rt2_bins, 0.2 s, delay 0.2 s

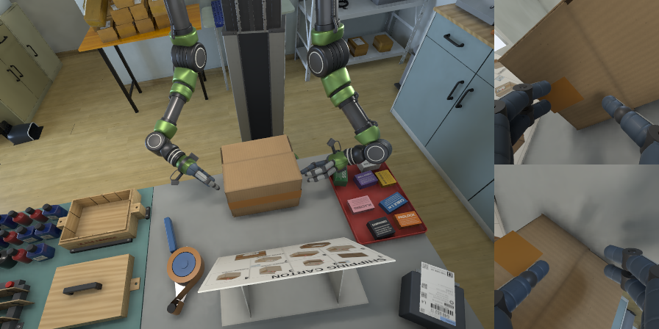R 452 -125 857, 12 63 -77, -63 -55 -55, 60, tips 0 -39 145, 12 38 147, -12 38 146. L 407 215 875, 41 -90 -16, -73 -22 -65, 56, tips 0 37 145, 12 -36 147, -12 -36 147. Base. Camera 924 138 1611, -59 -15 -79, -11 99 -11

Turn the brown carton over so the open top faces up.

0 130 128 131 128 128 130 133 128 128 128 128 128 128 128 128 128 128 128 131 141 73 132 142 128 128 128 128 128 128 128 128 128 128 128 128
